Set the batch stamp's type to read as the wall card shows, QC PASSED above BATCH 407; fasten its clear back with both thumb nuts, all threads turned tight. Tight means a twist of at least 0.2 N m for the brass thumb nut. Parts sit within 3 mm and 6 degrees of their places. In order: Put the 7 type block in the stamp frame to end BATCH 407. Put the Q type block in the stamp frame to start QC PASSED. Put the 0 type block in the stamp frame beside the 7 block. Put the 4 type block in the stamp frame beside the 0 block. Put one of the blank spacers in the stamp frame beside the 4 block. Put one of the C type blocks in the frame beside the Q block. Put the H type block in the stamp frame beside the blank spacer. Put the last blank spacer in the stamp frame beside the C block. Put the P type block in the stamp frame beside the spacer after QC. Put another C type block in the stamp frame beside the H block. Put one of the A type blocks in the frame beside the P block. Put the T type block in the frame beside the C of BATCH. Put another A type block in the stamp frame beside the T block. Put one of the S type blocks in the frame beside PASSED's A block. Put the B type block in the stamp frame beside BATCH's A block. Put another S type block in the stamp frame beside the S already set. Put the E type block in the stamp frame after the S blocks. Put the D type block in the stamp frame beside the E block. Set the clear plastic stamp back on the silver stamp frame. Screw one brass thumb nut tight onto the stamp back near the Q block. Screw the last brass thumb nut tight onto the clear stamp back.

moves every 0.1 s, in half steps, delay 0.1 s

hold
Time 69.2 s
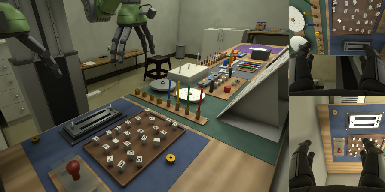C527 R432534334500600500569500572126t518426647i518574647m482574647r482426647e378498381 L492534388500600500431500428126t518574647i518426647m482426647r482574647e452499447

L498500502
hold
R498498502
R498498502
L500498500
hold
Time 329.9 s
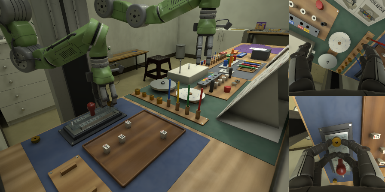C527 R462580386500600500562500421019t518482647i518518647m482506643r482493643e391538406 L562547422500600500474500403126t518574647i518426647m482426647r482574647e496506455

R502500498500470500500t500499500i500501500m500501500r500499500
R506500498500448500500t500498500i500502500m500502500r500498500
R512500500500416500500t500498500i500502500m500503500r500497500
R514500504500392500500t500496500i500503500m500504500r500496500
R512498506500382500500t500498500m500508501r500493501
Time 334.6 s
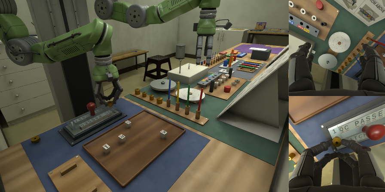C527 R464580393499600501405500467017t518483646i518517646m482505641r482495641e390532406 L562547422500600500474500403126t518574647i518426647m482426647r482574647e496506455

R516498501498622500500t500525488i500466482m500479488r500521488
R514498496500622498500t500524488i500467482m500480488r500520488
R512498492500622498500t501523489i500467483m500481489r500519489
R510498488500620500500i500468484r500519490
R508498486500620500500i500469484m500482490r500518490
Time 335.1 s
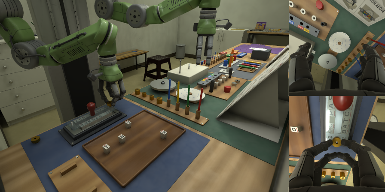C527 R469580392500600500426500568018t518483646i518517646m482505642r482495641e394535405 L562547422500600500474500403126t518574647i518426647m482426647r482574647e496506455

R507498484500622500500t500523490
R503498482498622500500
R497498482498620500500
R493498482500620500500t500521490i500471485m500484491r500516491
R491498484500622500500t500520491i500472487m500485492r500515492
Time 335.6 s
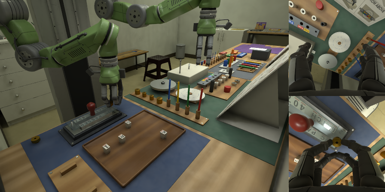C527 R470580388500600500524500597018t518484646i518517646m482505642r482495642e397537404 L562547422500600500474500403126t518574647i518426647m482426647r482574647e496506455

R486500486500622500500t500519492i500473488m500486493r500514493
R484498489500622500500i500474488m500487493r500513493
R482498493500620500500t500518492i500475488m500487494r500512494
R480500495500620500500i500476489m500488494
R480500499500622500500t500517493m500489495r500511495
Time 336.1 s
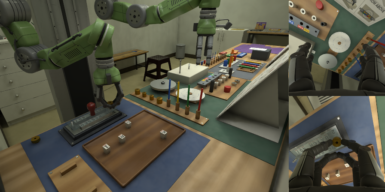C527 R467580385500600500593500536018t518483646i518518646m482505642r482495642e396539405 L562547422500600500474500403126t518574647i518426647m482426647r482574647e496506455

R480498503500622500500i500477490
R482498507500618500500m500490495r500510495
R484500507500606500500
R488500508500588500500t500516493i500478490r500509495
R492498506500554500500i500479491m500491496r500509496
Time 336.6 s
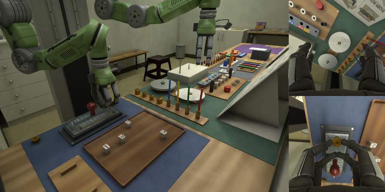C527 R463580386500600500578500438018t518483646i518518646m482506642r482494642e392540406 L562547422500600500474500403126t518574647i518426647m482426647r482574647e496506455

Rt500515494
Rt500516494
R498500500500500500500
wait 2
R498498500500496500500t500511495i500485494m500494497r500506497
R500498500500488500500t500504498i500495498m500498499r500502499
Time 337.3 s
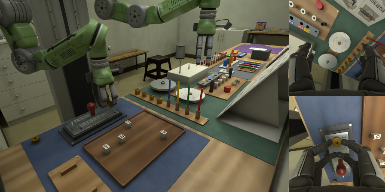C527 R462580386500600500561500421018t518483647i518518646m482506643r482494642e391540406 L562547422500600500474500403126t518574647i518426647m482426647r482574647e496506455

R502500498500470500500t500499500i500501500m500501500r500499500
R506500498500448500500t500499500m500501500r500499500
R510498500500418500500t500498500i500501500m500502500r500498500
R514498504500394500500t500498500i500502500m500502500r500498500
R512500506500380500500t500497500i500503500m500503500r500497500
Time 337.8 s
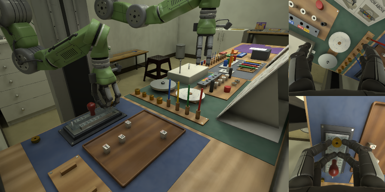C527 R464580386499600500586501448023t518481647i518520646m482508643r482492643e393540405 L562547422500600500474500403126t518574647i518426647m482426647r482574647e496506455

R510500508500378500500t500498500m500506501r500494501
R508498506500378500500i500501500m500509502r500491502
R506498506502378500500i500499500m500509503r500491503
R504500506502378500500i500499500m500507503r500493503
R504500506500378500500
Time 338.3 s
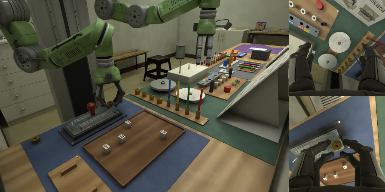C527 R467580388499600500586501550028t518478647i518522647m482517645r482483645e395538405 L562547422500600500474500403126t518574647i518426647m482426647r482574647e496506455

R504498506500378498500m500502501r500497501
R500498508500378500500m500502500
R498498508500378500500
R496498508500380500500
R496498508500380500500
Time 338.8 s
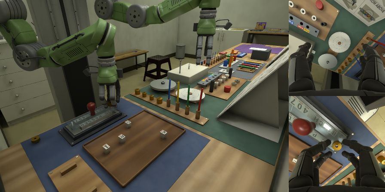C527 R468580389500600500507500600027t518478647i518522646m482521647r482479647e395536405 L562547422500600500474500403126t518574647i518426647m482426647r482574647e496506455

R494500508500378500500
R492500508502378500500
R492498506502378500500
R492498504500378500500
R490500502500378498500
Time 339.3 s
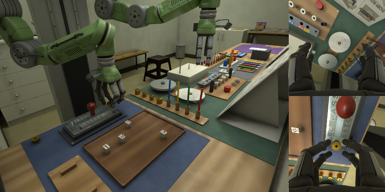C527 R466580391499600501410499544027t518478647i518522646m482522647r482479647e393534405 L562547422500600500474500403126t518574647i518426647m482426647r482574647e496506455

R490500500500378500500
R490498498500378500500
R488498498500378500500
R486500498500378500500
R484500497500378500500
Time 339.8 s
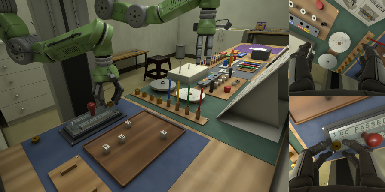C527 R464580391500600500419500441027t518478647i518522646m482522647r482479647e390530406 L562547422500600500474500403126t518574647i518426647m482426647r482574647e496506455

R482500495500380500500
R486498492502394500500
R490498490500412500500
R496498492500446500500
hold
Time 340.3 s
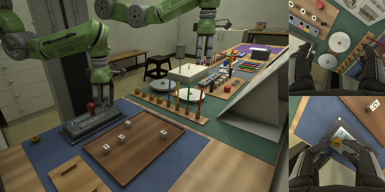C527 R461580389500600500503500400027t518478647i518522646m482522647r482479647e387527407 L562547422500600500474500403126t518574647i518426647m482426647r482574647e496506455

R498500500
hold
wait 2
Rt500505500i500495500m500495500r500505500
R498498502500504498500
R498498502500508498500t500505500i500495500m500495500r500505500
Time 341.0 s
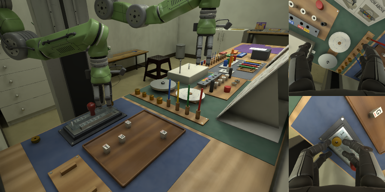C527 R461580389499600500512500401027t518478647i518521646m482522647r482479647e387527407 L562547422500600500474500403126t518574647i518426647m482426647r482574647e496506455

R498500502500514500500t500505498i500492498m500493498r500507498
R500500506500532500500t500516493i500476489m500479490r500522490
R500500510500556500500t500526487i500464480m500468481r500533481
R502498512500586500500t500522489i500470484m500479488r500521488
R505498516500608500500t500524489i500467483m500481490r500519489
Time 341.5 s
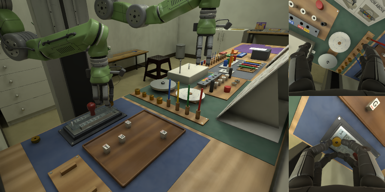C527 R461580390500600500488500401018t518483646i518517646m482506641r482495642e387527407 L562547422500600500474500403126t518574647i518426647m482426647r482574647e496506455

R509498516500618498500t500523489i500468484r500518490
R512498512500620498500
R514498510500622500500t501522490i500469485m500482491
R516498507500622500500i500470485m500483491r500517491
R516498503500622500500t501521491i500471486m500484492r500516492
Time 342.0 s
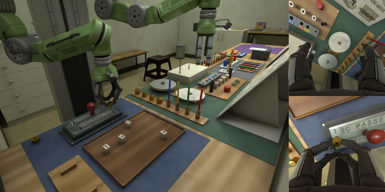C527 R464580393500600501410500457018t518483646i518517646m482505642r482495642e389531406 L562547422500600500474500403126t518574647i518426647m482426647r482574647e496506455

R516498499500622500500t500520491m500485492r500515492
R516498495500620500500t500519492i500472487m500486493r500514493
R514498490498620500500i500473488m500487494
R510498488498622500500t500518492i500474488r500513493
R508498486500622500500t500518493i500474489m500488494r500512494
